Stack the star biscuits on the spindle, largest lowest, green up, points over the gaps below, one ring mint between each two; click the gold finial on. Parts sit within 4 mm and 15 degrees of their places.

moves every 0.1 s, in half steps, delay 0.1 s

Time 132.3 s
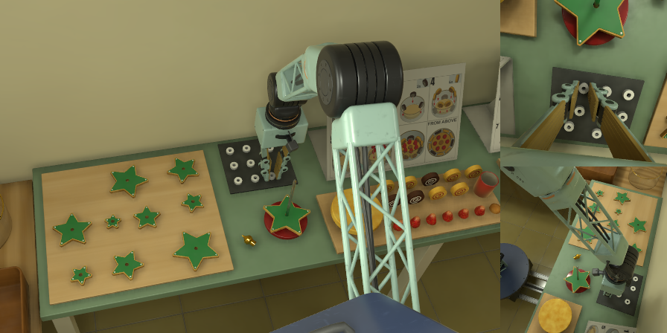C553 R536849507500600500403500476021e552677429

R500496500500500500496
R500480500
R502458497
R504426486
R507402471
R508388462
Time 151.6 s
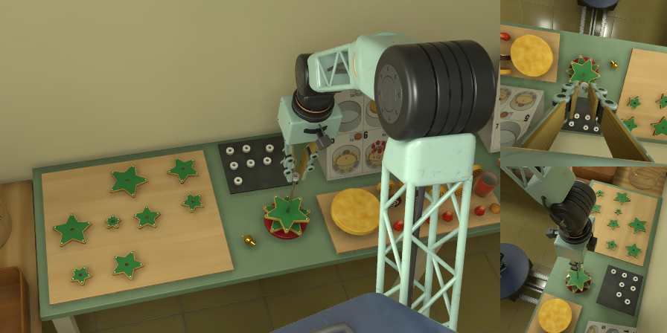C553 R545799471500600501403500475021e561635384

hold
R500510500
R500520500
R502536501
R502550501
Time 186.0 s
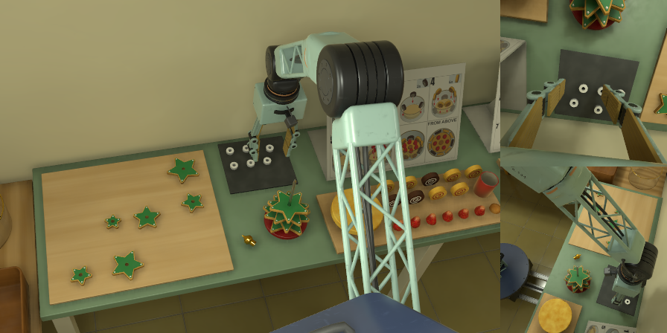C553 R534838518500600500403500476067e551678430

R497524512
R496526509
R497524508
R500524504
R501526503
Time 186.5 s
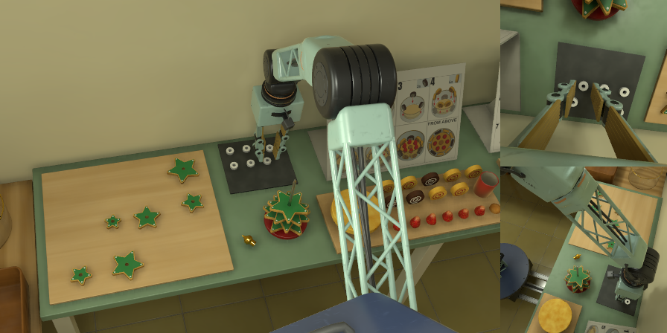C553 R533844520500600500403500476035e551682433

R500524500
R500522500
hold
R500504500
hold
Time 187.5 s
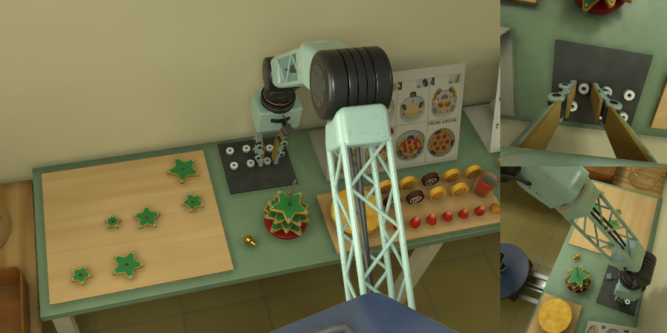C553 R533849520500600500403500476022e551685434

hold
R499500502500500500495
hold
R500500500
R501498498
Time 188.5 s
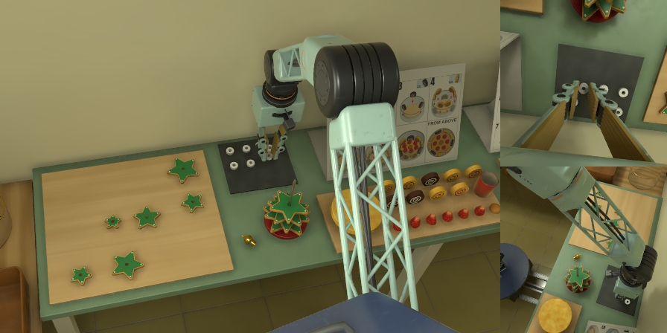C553 R534836517499600502403500476021e552675427

R512398448
R513398447
R514400445
R516406439
R517414430
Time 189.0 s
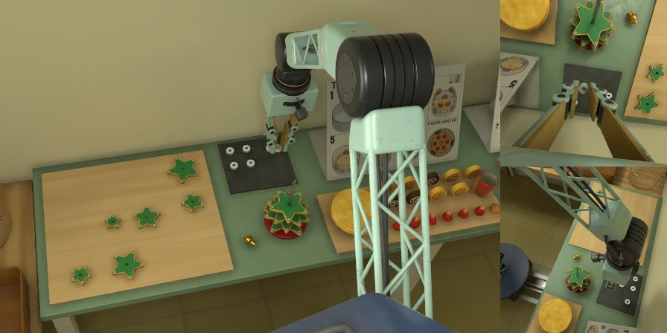C553 R538810503499600502403500476021e556654409

R519430415
R523450403
R525474395
R525490395
R521500416
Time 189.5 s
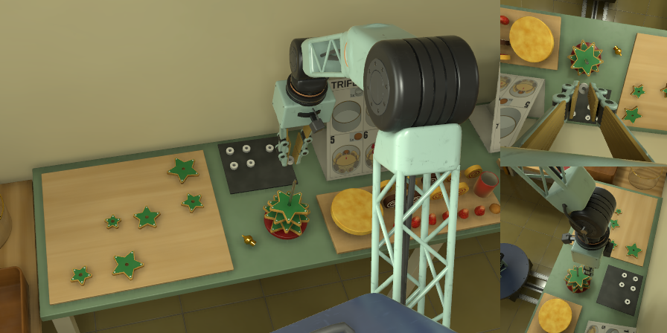C553 R543799478499600503403500476021e561638388

R514502442
R506502473
hold
hold
hold
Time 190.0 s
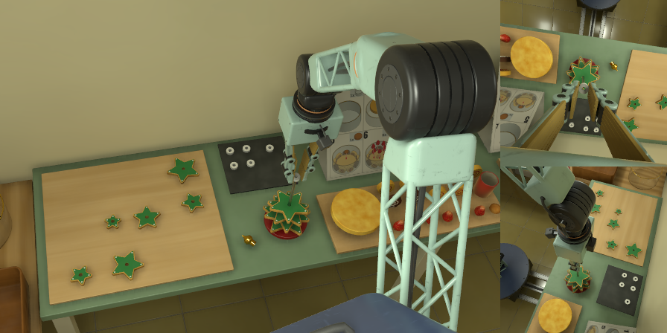C553 R545799471500600501403500476021e562635384

R500510500
R500522500
R500540500
R500554500
R500572500
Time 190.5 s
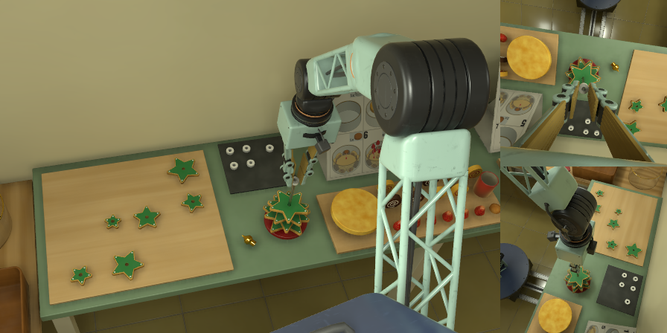C553 R545805471500600500403500476021e561637387

R499586502
R500594500
R500588500
R500566500
R500542500
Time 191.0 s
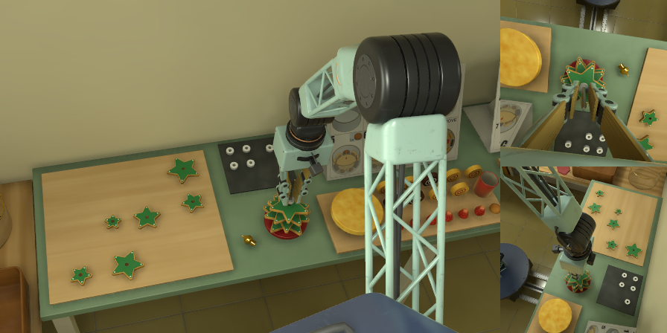C553 R545828471500600499403500476021e558648402

R500518500
hold
hold
R500502500498500499540
R500502500498500499540
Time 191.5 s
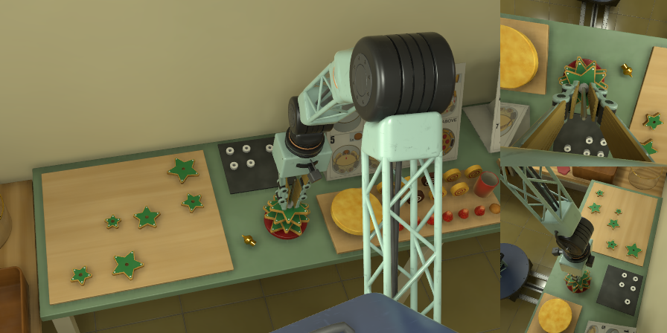C553 R545830471500600500403500476021e558649403

R500502500500500500540
R500500500500500500540
R500502500500500500540
R500502500500500500540
R500502500500500500534
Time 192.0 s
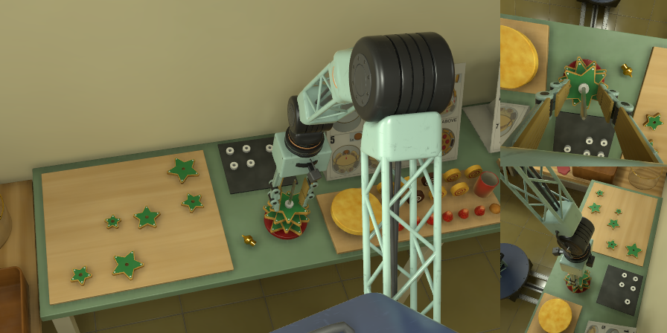C553 R545830471500600500403500476074e558649403

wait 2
R500498500
hold
R500498500
R500490500
R500474500
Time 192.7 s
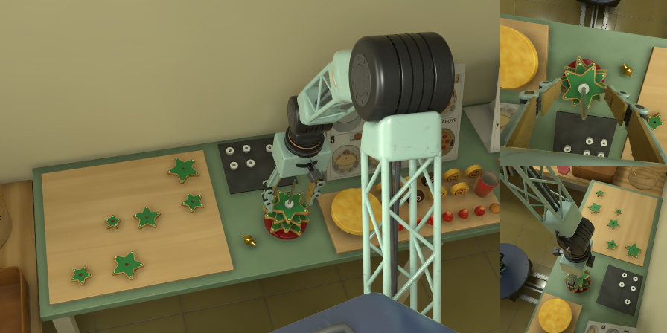C553 R545830471500600500403500476096e558649403

R494464513
R485466533
R465482551
R438496560
R413510558
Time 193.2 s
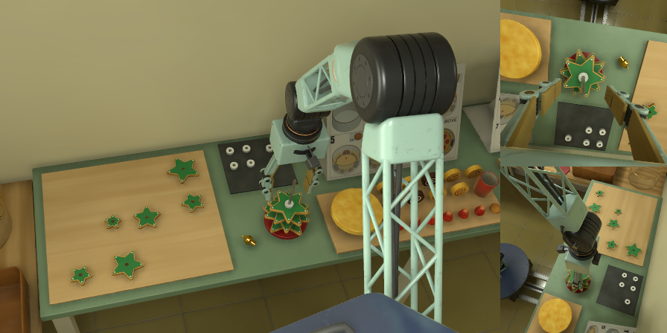C553 R540823478500600500403500476096e555650404

R400518552
R396520542502498501500
R395522541
R395522541503498502500
R395522541503498502500
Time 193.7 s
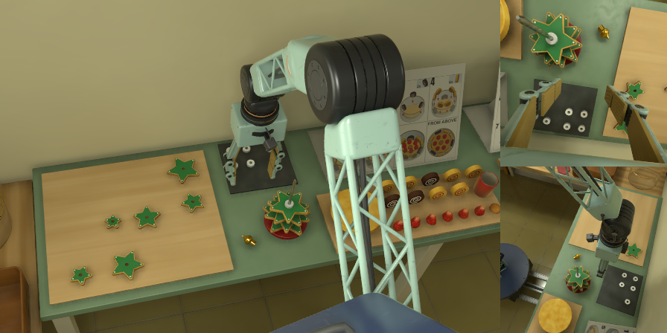C553 R517827490501600499403501475096e542659411

R396520540
R396522540502498504500
R397522541502498504500
R397522541
R411518535503498502500
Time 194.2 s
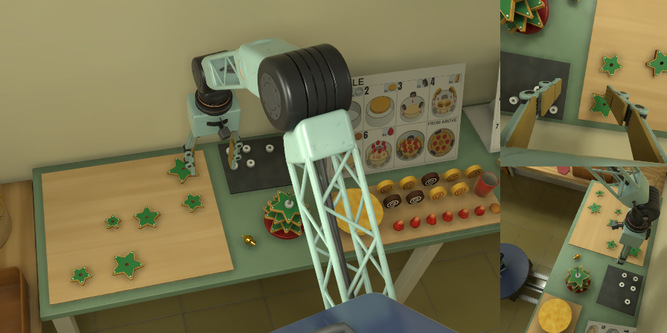C553 R488832501501600498404501474096e523676419

R435514527
R464508515
R484504506
hold
hold
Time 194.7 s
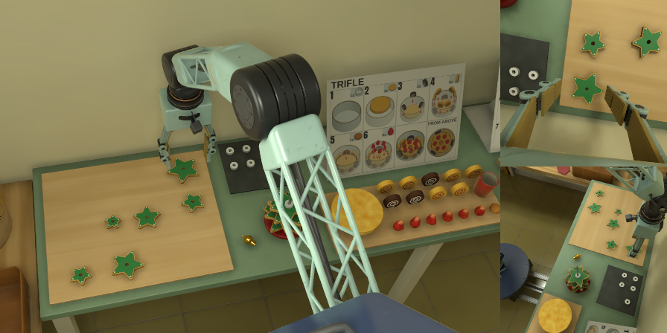C553 R476835506501600499404501473096e518681421

hold
R495508504
R486520507
R479532510
R479538510
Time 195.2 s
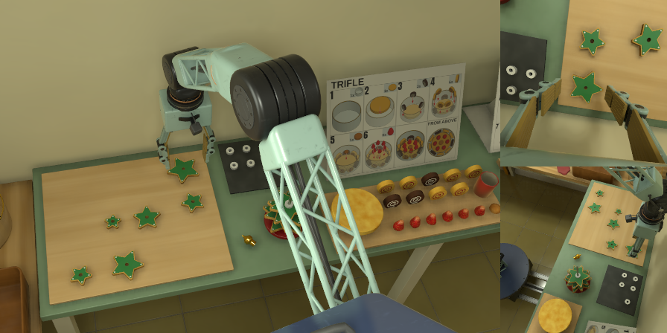C553 R474837507501600500404500473096e516684422

R485542509502498501500
R491544506
R496538502
R500526500
R500512500
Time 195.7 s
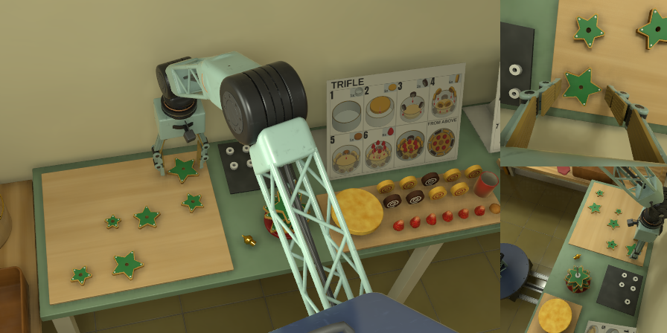C553 R471848508501600500404500472096e513691426

hold
hold
hold
R500500500500500500484
hold
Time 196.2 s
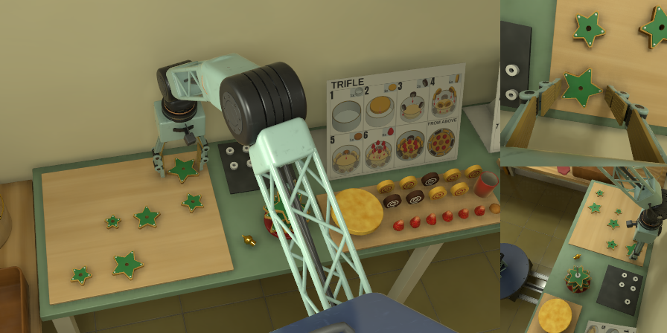C553 R471849508500600500404500472096e513691426

hold
hold
hold
R501502498500500500496
hold
R500500500
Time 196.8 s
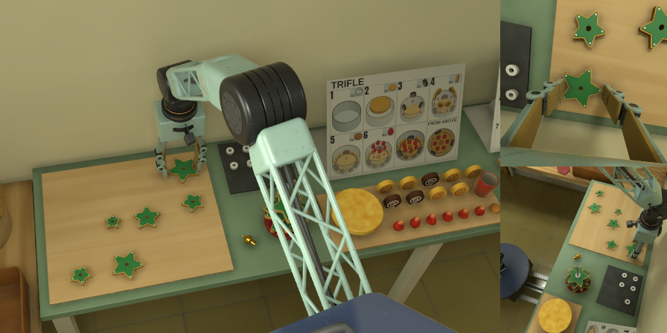C553 R471849508500600500404500472082e513691426

R500498500
R500484500
R507464497
R529438485500498500500
R551424473499494502500
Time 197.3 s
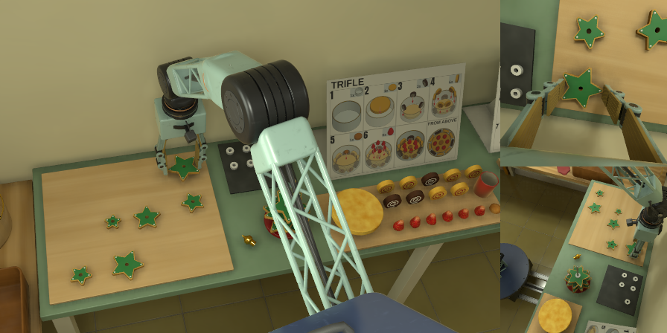C553 R473842507500600501404500471082e516685423

R567418463497488501500
R573422461497482498500
R575424461497478498500
R577422459497476498500
R577422459495474497500
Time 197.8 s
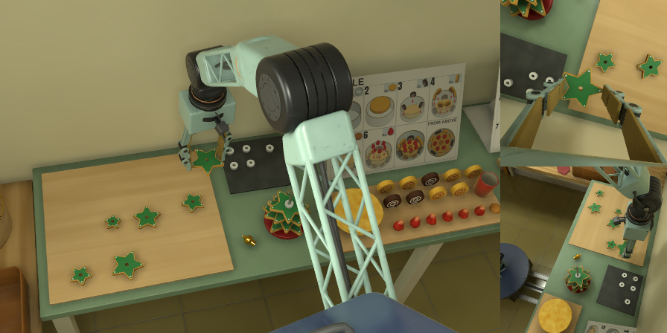C553 R492822497498600502410499456082e530663411

R577424459495472497500
R578426460495472497500
R582430458495472497500
R586440456498472496500
R592454454498472496500
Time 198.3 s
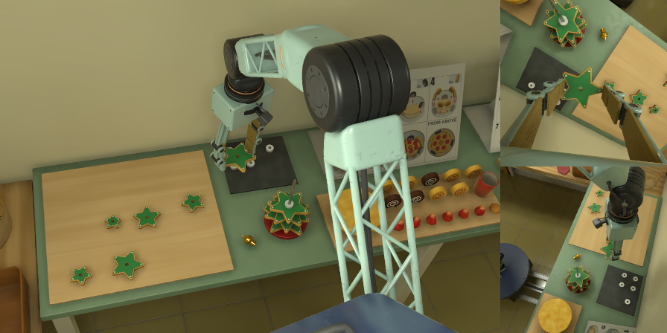C553 R510805488498600501422500437082e541650399

R598468449498476496500
R600482448495480497500
R601494447495486497500
R596500451495490497500
R575502461
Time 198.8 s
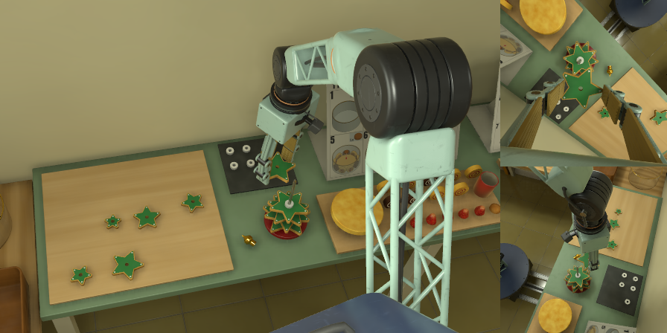C553 R537799473498600501435500424082e558637385

R551502473498498496500
R525502487
hold
hold
hold
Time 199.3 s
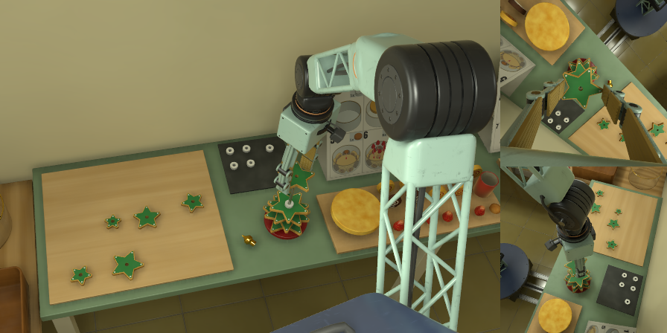C553 R544799469500600500436500423082e561635383

R499508502500502500500
R499520502500506500500
R499536502
R500548500
R500568500
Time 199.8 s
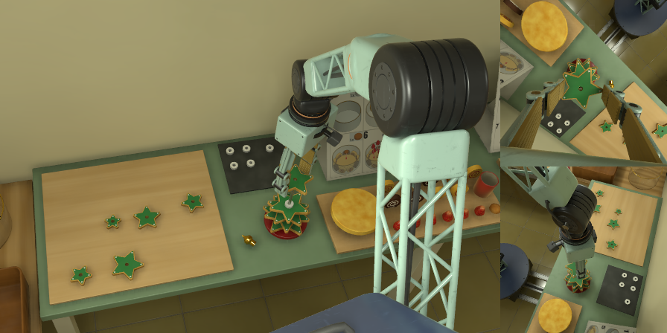C553 R544806470500600499434500425082e560638388

R500582500
R500588500
R500582500
R500562500
R501538498
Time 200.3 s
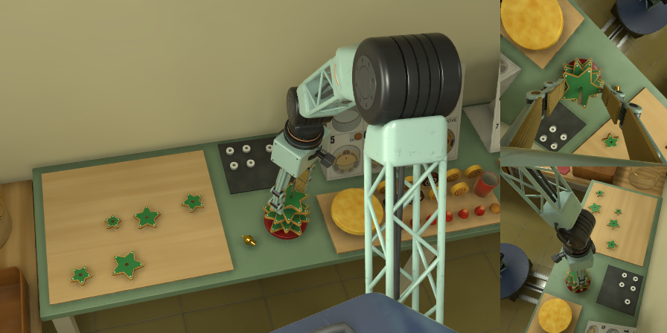C553 R544826470500600499434500425082e557647401

R501514498
R500504500
hold
hold
R500502500500500500510
hold
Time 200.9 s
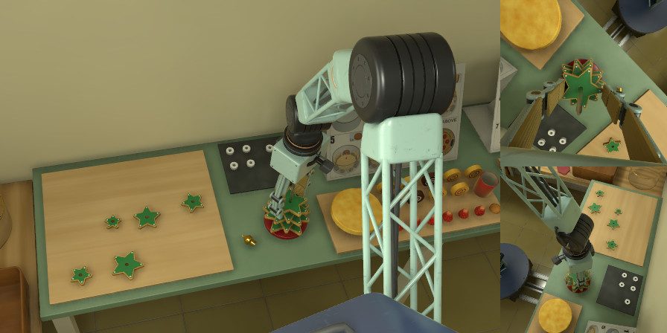C553 R544828470500600500434500425082e557648401

hold
hold
R500498500
hold
R499490502
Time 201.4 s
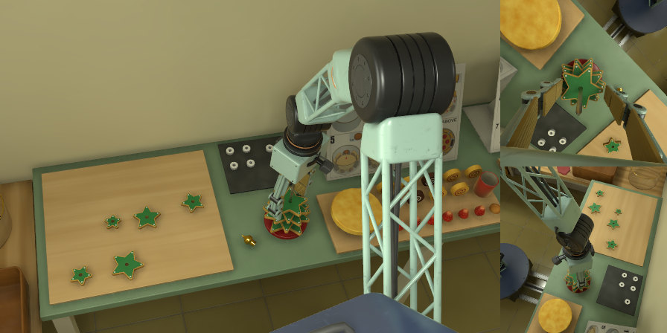C553 R544828470500600500434500425092e557648401

R499474502
R493470515
R483484537
R471506562500510500500
R461520582500524500500
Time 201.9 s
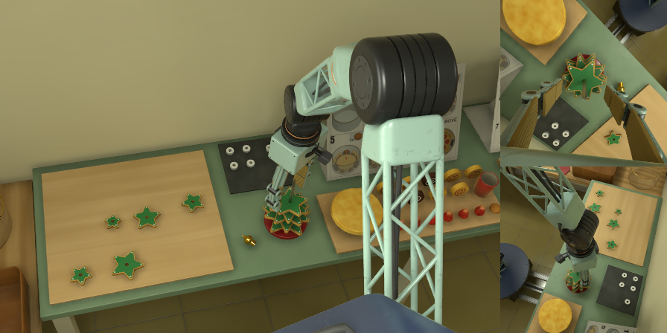C553 R541824477500600500432500426092e556649402

R459526585500534500500
R461528579500538500500
R465524573502538501500
R464522570504540500500
R464524574504540500500
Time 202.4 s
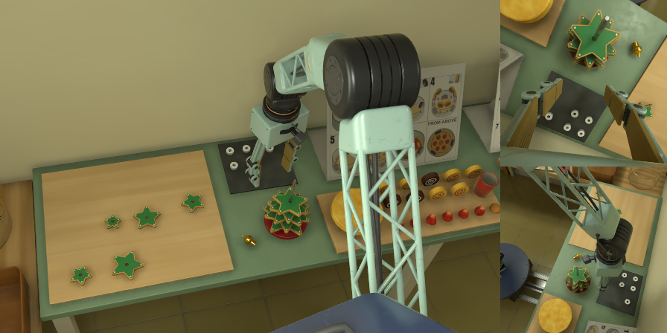C553 R531830497501600498412500453092e550663416

R463524576504538500500
R466522571504532500500
R473520556503522502500
R482512536505512503500
hold
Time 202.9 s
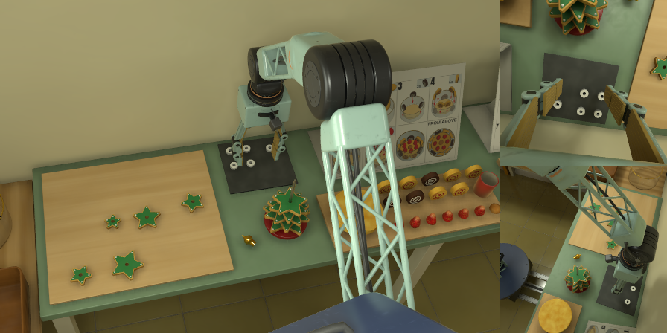C553 R524835512500600498403500476092e546675426

hold
R500500500
hold
R498504503500500500460
R496510509500500500460
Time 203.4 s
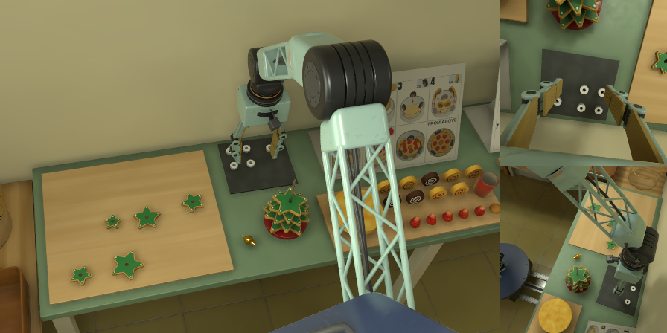C553 R523835513500600500403500476092e546674426

R492520516500500500460
R491526518500500500460
R492526516501500498468
R494528513
R495530511
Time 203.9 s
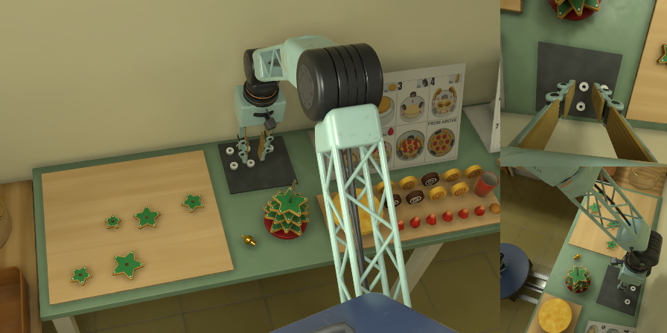C553 R521841517501600499403500476034e544681430

R498532506502500501500
R499532502
R500528500
R500518500
R500508500
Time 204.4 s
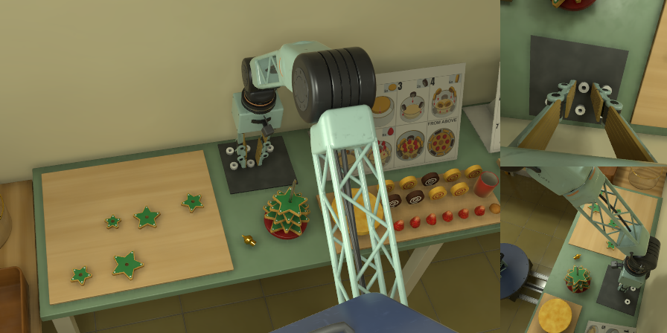C553 R521849518500600500403500476034e543685433

hold
hold
R500500500500500500484
hold
hold
hold
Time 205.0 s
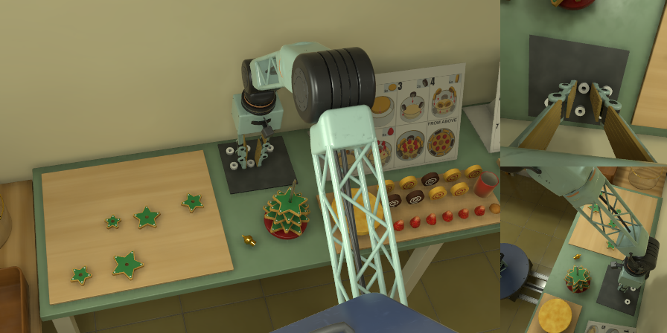C553 R521849518500600500403500476022e543685433

hold
hold
R500490500500500500496
R501472498
R505444489
R515418474
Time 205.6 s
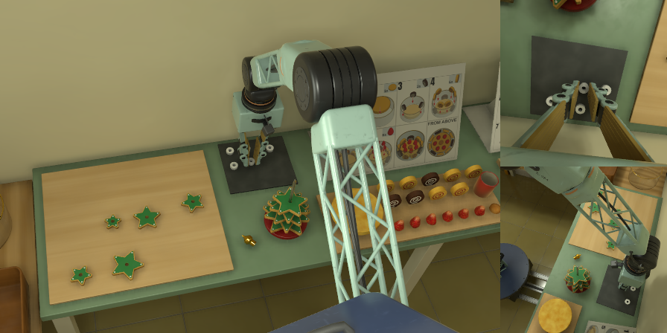C553 R521843517500600501403500476021e544681430

R522404459
R525398450
R527400448
R527398448
R528402446
